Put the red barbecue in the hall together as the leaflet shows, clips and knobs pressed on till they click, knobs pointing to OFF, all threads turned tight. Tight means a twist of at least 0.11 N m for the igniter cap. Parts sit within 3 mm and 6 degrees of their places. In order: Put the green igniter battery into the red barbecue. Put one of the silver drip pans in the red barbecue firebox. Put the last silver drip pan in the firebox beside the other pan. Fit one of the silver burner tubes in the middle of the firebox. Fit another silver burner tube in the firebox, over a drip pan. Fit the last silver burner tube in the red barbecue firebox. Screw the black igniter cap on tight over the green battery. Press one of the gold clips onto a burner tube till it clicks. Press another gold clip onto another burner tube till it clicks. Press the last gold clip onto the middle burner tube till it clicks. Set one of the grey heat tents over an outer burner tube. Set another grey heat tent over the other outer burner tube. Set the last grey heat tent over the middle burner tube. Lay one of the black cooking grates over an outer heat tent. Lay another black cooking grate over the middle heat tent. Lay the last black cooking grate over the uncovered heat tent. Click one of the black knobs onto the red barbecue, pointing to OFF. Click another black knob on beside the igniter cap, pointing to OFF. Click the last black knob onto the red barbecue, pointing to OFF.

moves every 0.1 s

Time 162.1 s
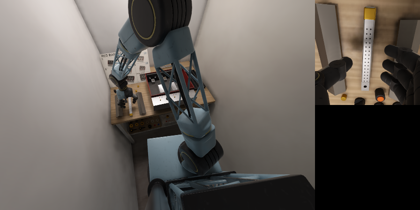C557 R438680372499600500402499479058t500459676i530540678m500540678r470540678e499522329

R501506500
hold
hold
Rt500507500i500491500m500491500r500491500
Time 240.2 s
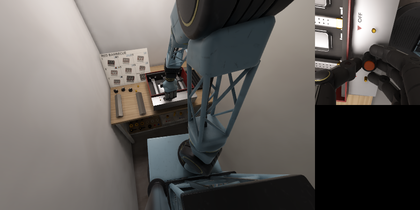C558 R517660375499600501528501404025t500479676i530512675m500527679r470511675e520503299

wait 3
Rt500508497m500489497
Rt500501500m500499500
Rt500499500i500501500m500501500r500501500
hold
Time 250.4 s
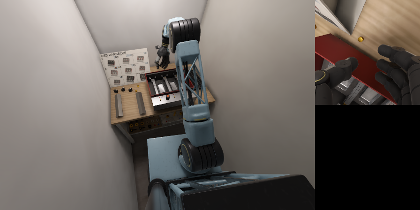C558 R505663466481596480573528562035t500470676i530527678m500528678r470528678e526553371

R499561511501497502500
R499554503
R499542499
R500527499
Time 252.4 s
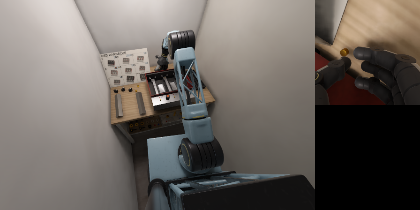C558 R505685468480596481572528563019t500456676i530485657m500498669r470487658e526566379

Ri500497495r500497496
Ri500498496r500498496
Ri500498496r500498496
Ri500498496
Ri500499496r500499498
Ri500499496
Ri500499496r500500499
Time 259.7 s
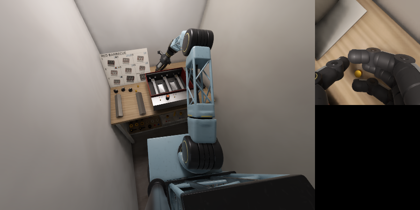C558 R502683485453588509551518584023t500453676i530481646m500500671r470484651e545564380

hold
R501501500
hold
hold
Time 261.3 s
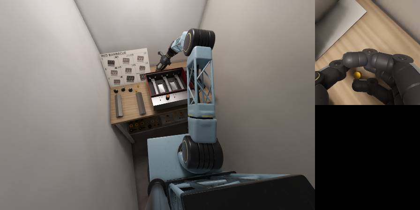C558 R502684485452587510551518584020t500459676i530477635m500502672r470484651e547564380

R511508488
R512508487
R509510489
R505511493
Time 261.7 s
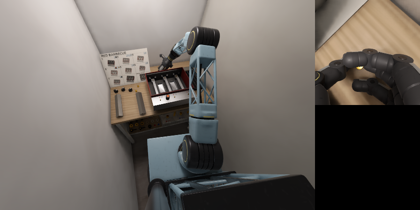C557 R507687481452587510551518584020t500459676i530477635m500502672r470484651e551562378

R501511497500500501500
R500509499
hold
hold
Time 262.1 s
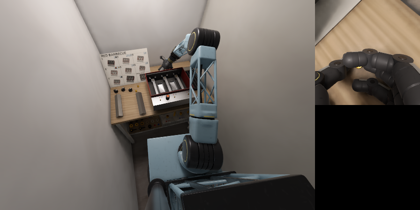C558 R507691480451587510551518584019t500459676i530477635m500502672r470484651e552564379

R500500500
hold
Rt500504500
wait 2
Rt500504500
hold
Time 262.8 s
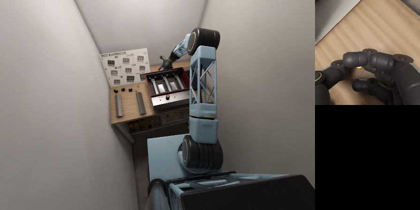C557 R507691480451587510551518584015t500463676i530477635m500502672r470484651e552564379

Rt500504500
Rt500504500
Rt500504500
Rt500505499
Rt500505499
Rt500506499
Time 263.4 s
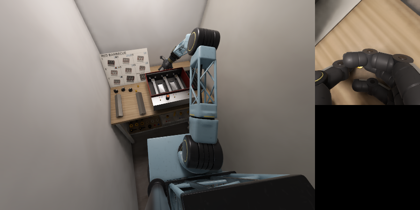C557 R507691480451587510551518584014t500466676i530477635m500503672r470484651e552564379

hold
hold
R500493500
R500483500500501499500
R499467498500502499500t500504500
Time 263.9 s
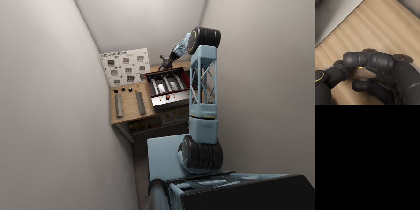C558 R507688480452587511551518584014t500467676i530477635m500505673r470484651e551562378

R498455495500503499500m500498499
R496444489501506499500t500505499m500498499
R493442482501508498500t500506499m500499500
R489447472501511498500e494449460
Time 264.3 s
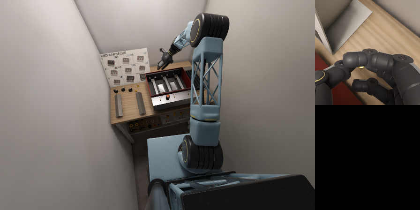C558 R505667476454587516558516580014t500469676i530477635m500506674r470484651e548545367

R486456466501514497500e503451456
R484468457502518497500e507453453
R481478450503520498500e503455451
R478492445503521499500e492461453
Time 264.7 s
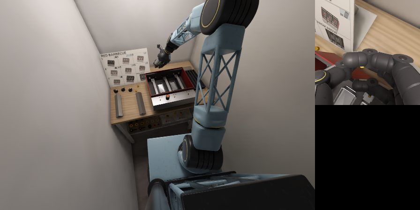C557 R499653459462588529576512564014t500470676i530477635m500507675r470484651e550525348

R477505443504520499500e478468458
R480521450503517499500
R486535465502512500500
R494539482501506500500
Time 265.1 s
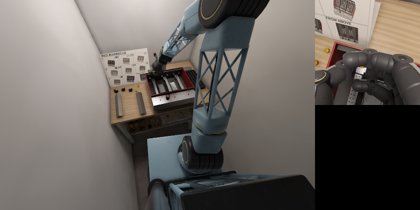C557 R491660440471586541589509544014t500470676i530477635m500507675r470484651e542517338

R499533493
R499518497500501500500
R499507500
R500502500500500500500
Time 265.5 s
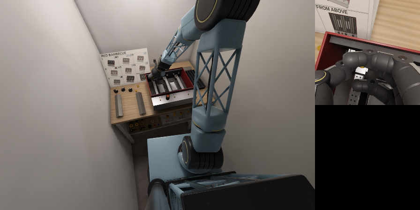C558 R491669438472586542591509542014t500470676i530477635m500507675r470484651e541520342

R500500500
hold
R499500499
R499501498
R498503498
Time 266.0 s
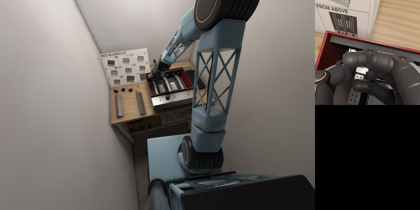C558 R490670438472586542590509542014t500470676i530477635m500507675r470484651e541521342

R499505498
R500506499
R501505500
R500504500
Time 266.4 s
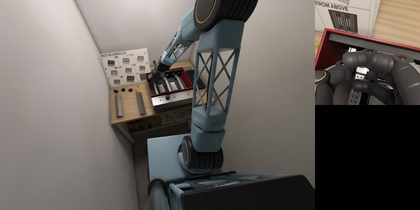C557 R490671437472586542590509542013t500470676i530477635m500507675r470484651e542521343

R500504500t500502499
Rt500503499
hold
Rt500504499
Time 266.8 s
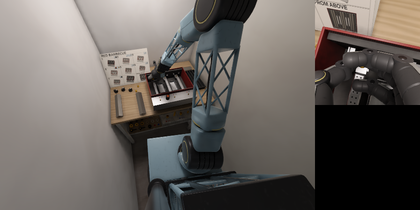C557 R490672437472586542590509542014t500470676i530477635m500507675r470484651e542522344

Rt500497500m500496498
hold
hold
Rt500497500m500496498
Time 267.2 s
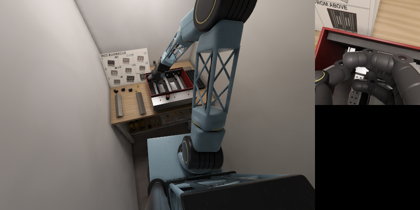C558 R490672437472586542590509542014t500468676i530477635m500505674r470484651e542522344

Rt500496500
Rt500496500m500496498
Rt500496500
Rt500496500
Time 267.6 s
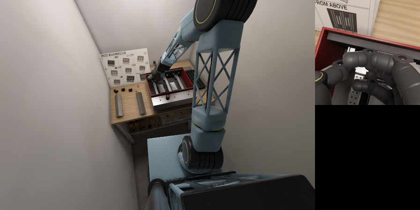C558 R490672437472586542590509542017t500464676i530477635m500504673r470484651e542522344

Rt500496500
Rt500496500
Rt500496500
Rt500496500
hold
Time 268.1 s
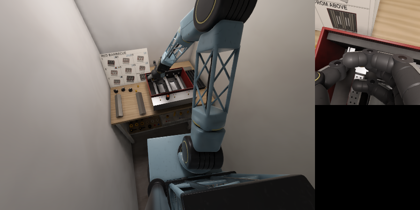C558 R490672437472586542590509542022t500458676i530477635m500504673r470484651e542522344

R500499500m500495498
R503496501499501501500m500493497
R506493501499503502500t500499500m500492496
R512494503498506503500m500493497
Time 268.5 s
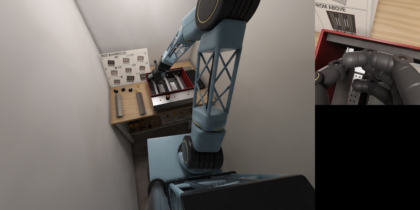C558 R491671437472586542591510540018t500457676i530477635m500499671r470484651e543521343

R517498504496508504500m500500501
R520501505495509504500m500504502
R518502505496509504500t500501500m500505502
R511502503m500504501
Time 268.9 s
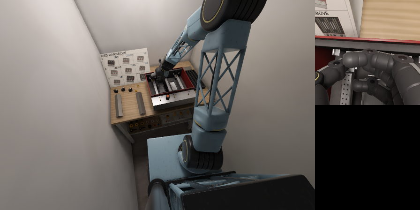C557 R499671439472587541595518527020t500457676i530477635m500500672r470484651e547521343

R504503501499502501500
R501503500
R500503500
R500504500t500500499
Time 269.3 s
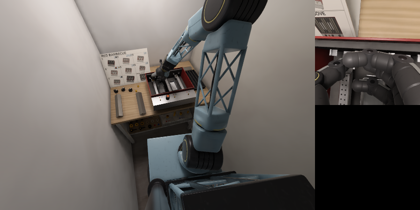C557 R500672440472587540595519526021t500457676i530477635m500502672r470484651e548522344

R500505500t500501499
Rt500502498
Rt500504499
Rt500505500
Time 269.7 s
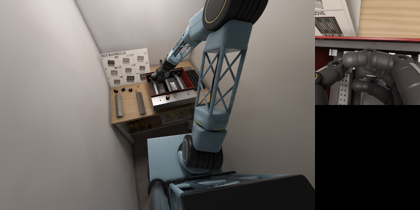C557 R499672439471587540595519526022t500457675i530477635m500502672r470484651e549523345

R500503500t500506501
Rt500507501
Rt500507502
Rt500505502
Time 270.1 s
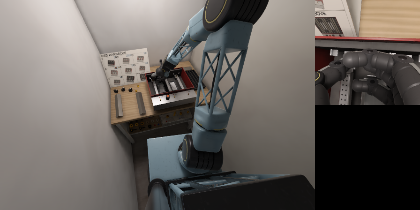C557 R499672439471587540594520526019t500459676i530477635m500502672r470484651e549523345

Rt500504501
R501505501t500502500
R501506501t500500498
R500507500t500498497
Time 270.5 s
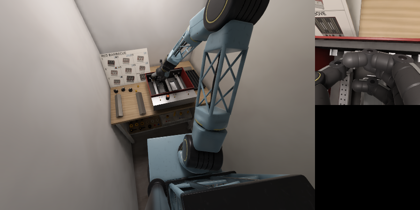C557 R500672440470587540594520526020t500458676i530477635m500502672r470484651e550523345

R500506500t500498496
hold
Rt500500499
Rt500502501
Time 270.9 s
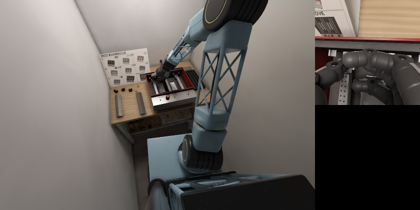C557 R500673440471587540595520526022t500456673i530477635m500502672r470484651e549523345

R500496499t500504503
R500486499
R499469500501498498500
R497453500501496496500
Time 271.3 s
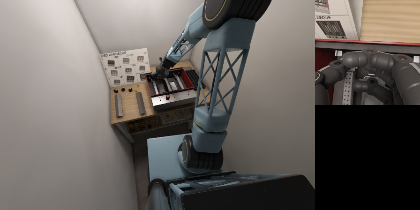C558 R499664439472587541594518528019t500459676i530477635m500502672r470484651e547519340

R493457500502490491500e473480469
R486473500503483485500e472489481
R483487501504479482500e470496490
R482492501504475479500e466499493
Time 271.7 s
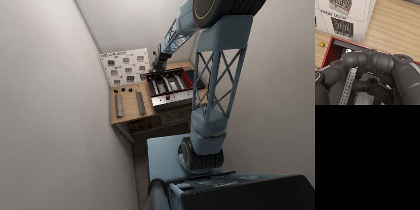C558 R494654439480590539586498550018t500460676i530477635m500502672r470484651e536514331

R480495499503472477500e464502495
R480499499502469475500e465504498
R480501500501466473500e467506501
R480500500500464472500
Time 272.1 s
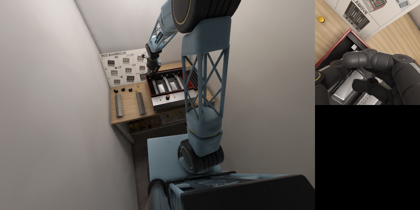C558 R487653439494593536556473579018t500460676i530477635m500502672r470484651e523515330

R480500501498463472500
R480500500496463472500
R480501500494463473500
R479501500492463473500
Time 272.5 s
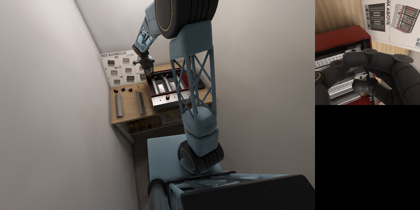C557 R479653439514594532488469594018t500460676i530477635m500502672r470484651e514519333

R479501500490463473500
R478501500488464474500
R476501500486464475500
R471503500486467477500
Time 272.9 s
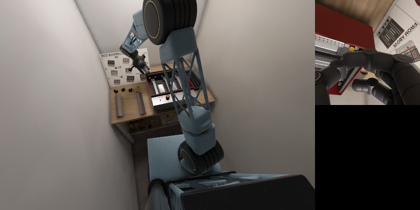C557 R470653439532590528435499576018t500460676i530477635m500502672r470484651e506526340

R461506500488474481500
R454516499491482487500
R457534499495491493500
R470549499
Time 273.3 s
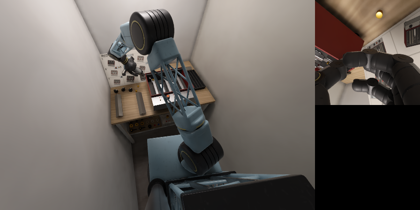C557 R453662439541588526422519559018t500460676i530477635m500502672r470484651e493539347

R485557499e480532517
R496553499
R501543500
R501527500
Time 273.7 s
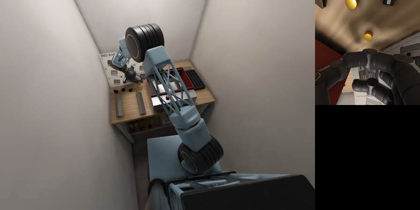C558 R451682438541587526422519560018t500460676i530477635m500502672r470484651e486550353

R500513499
hold
hold
hold
Ri500505508r500494492
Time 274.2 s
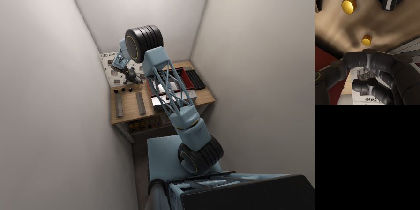C557 R451684438540588526422518560018t500460676i530477635m500502672r470484651e485552354

hold
Rt500499500i500504507r500495493
Ri500502506r500498494
Ri500501505r500499495
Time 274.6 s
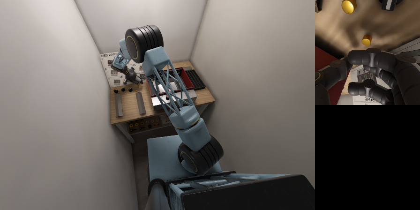C558 R451684438540588526422518560019t500460676i530481644m500502672r470478643e485552354

Ri500502505r500499495
Ri500502505r500499495
Ri500502505r500499495
Ri500501503
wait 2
R496503497
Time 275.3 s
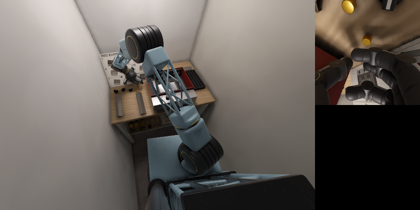C558 R451684438540588526422518560019t500459676i530484651m500502672r470477634e485552354

R492506494
R487508490
R486508489
R490510491
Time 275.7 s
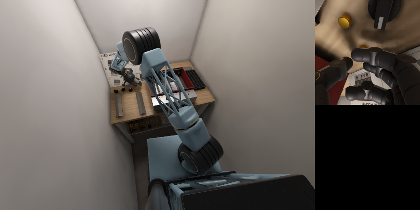C557 R446687435540588526422518560019t500459676i530484651m500502672r470477634e482554353

R494511495
R498511498
R500508500
R501505500
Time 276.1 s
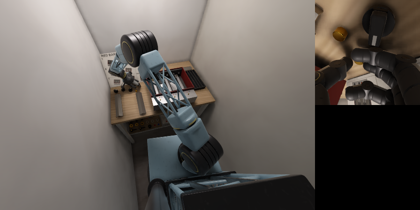C557 R445691434540588526422518560019t500459676i530484651m500502672r470477634e480556353

hold
R500500500
Rm500501501
Rt500504500
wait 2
Rt500504500m500502501
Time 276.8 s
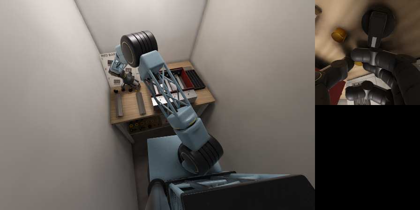C557 R445691434540588526422518560016t500462676i530484651m500501672r470477634e480556354

Rt500504500
Rt500504500
Rt500504500m500502501
Rt500505499
Rt500506499m500501501
hold
Rm500499500
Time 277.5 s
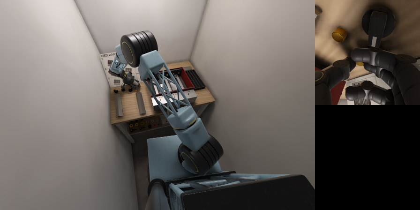C557 R445691434540588526422518560013t500466676i530484651m500503672r470477634e480556354

Rt500505499
hold
R500499500
R500490500
R500478500t500505499
R501462500
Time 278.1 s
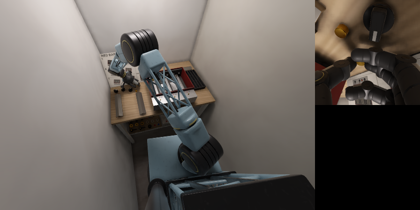C558 R445687434540588526422518560014t500467676i530484651m500504673r470477634e481554352

R501450500
R505441501500499500500e521468487
R512439502500497500500
R529446505500495501500
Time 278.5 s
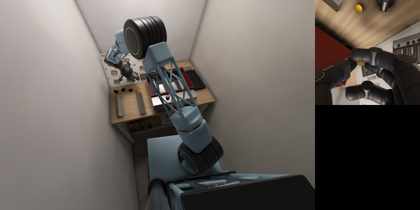C558 R447665434539588528420517558014t500467676i530484651m500505674r470476634e489541347

R544458508499493502500
R557473510499490502500
R563485511499488503500
R566495510500486503500
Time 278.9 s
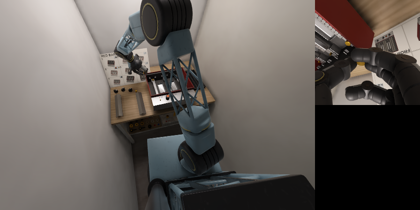C558 R468652438532589532413515546014t500467676i530484651m500505674r470476634e506527341

R567498511501485503500
R567499511501485502500
R566499511501484502500
R565500510502484502500
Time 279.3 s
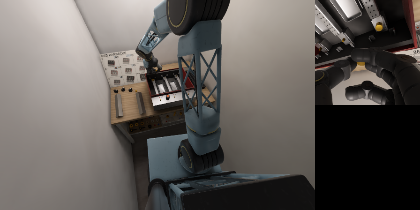C557 R495652443522589540404512526014t500468676i530484651m500505674r470476634e524518336

R564500510502485502500
R564500510503486502500
R565501511503486502500e533493492
R566504510503488501500e525496495
